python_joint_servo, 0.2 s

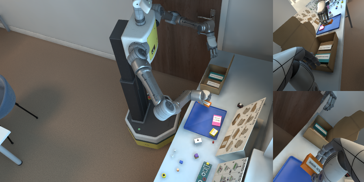R joints 51 59 -93 114 40 -24 12, 519 -161 871, 10 -3 -99, 29 96 -1, 37, tips 15 28 134, 25 82 136, 6 81 136, -11 75 131. L joints 5 46 -15 119 64 -71 -28, 498 297 917, 0 0 -100, -49 87 0, 75, tips 11 -5 134, 25 -96 136, 7 -97 135, -11 -97 131. Torso joints 863. Base. Camera 620 -1324 2587, -29 54 -79, 94 29 -15
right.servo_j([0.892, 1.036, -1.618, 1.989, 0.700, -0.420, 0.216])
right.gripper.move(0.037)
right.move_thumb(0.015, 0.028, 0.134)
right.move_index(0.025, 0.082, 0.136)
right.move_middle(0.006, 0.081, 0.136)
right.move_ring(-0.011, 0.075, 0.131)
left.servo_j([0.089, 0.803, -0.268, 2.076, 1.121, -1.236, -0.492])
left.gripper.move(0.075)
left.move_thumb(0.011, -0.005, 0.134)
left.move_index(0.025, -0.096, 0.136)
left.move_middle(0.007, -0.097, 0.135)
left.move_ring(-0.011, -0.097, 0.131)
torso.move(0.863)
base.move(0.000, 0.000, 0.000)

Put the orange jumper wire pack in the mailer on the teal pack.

right.servo_j([0.879, 0.963, -1.579, 2.026, 0.643, -0.523, 0.279])
right.gripper.move(0.022)
right.move_thumb(0.016, 0.039, 0.131)
right.move_index(0.025, 0.077, 0.135)
right.move_middle(0.006, 0.073, 0.134)
right.move_ring(-0.011, 0.074, 0.131)
left.servo_j([0.089, 0.803, -0.268, 2.075, 1.122, -1.236, -0.493])
left.move_thumb(0.011, -0.006, 0.134)
